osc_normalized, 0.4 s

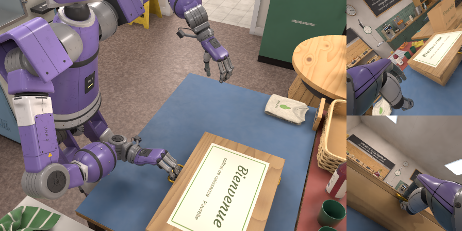R 410 -68 876, 81 0 -59, 59 0 81, 0, tips 14 46 122, 21 53 125, 4 52 124, -12 51 121. L 400 274 1051, 13 -5 -99, -92 36 -14, 52, tips 15 -13 125, 21 -80 125, 4 -81 125, -12 -81 122. Base. Camera 690 -645 1699, -34 67 -66, 89 45 0

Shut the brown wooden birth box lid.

[-0.008, -0.003, -0.001, 0.000, 0.000, 0.000, 0.78, -0.003, -0.098, 0.032, 0.002, 0.069, 0.019, 0.000, 0.055, 0.017, -0.001, 0.041, 0.003, 0.000, 0.000, 0.000, 0.000, 0.000, 0.000, -0.09, 0.000, 0.000, 0.000, 0.000, 0.000, 0.000, 0.000, 0.000, 0.000, 0.000, 0.000, 0.000, 0.000, 0.000, 0.000]
